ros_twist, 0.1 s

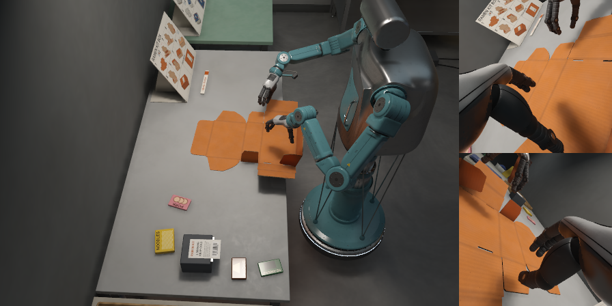R 464 -208 78, 23 40 -89, 45 77 46, 39, tips 15 20 124, 21 74 125, 4 74 125. L 398 53 129, 1 -1 -100, -81 59 -1, 96, tips 15 12 123, 22 -106 124, 4 -106 125. Base. Camera 519 1333 1485, 5 -65 -76, -100 -6 -2

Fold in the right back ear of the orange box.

right_twist: {linear: {x: 0.055, y: -0.059, z: -0.004}, angular: {x: 0.60, y: -0.36, z: -0.01}}
right_gripper: {position: 0.040}
right_thumb: {thumb_x: 0.000, thumb_y: 0.000, thumb_z: 0.000}
right_index: {index_x: 0.000, index_y: 0.000, index_z: 0.000}
right_middle: {middle_x: 0.000, middle_y: 0.000, middle_z: 0.000}
left_twist: {linear: {x: -0.016, y: -0.089, z: -0.198}, angular: {x: -0.03, y: -0.03, z: 0.24}}
left_gripper: {position: 0.096}
left_thumb: {thumb_x: 0.000, thumb_y: 0.000, thumb_z: 0.000}
left_index: {index_x: 0.000, index_y: 0.000, index_z: 0.000}
left_middle: {middle_x: 0.000, middle_y: 0.000, middle_z: 0.000}
cmd_vel: {linear: {x: 0.000, y: 0.000}, angular: {z: 0.00}}
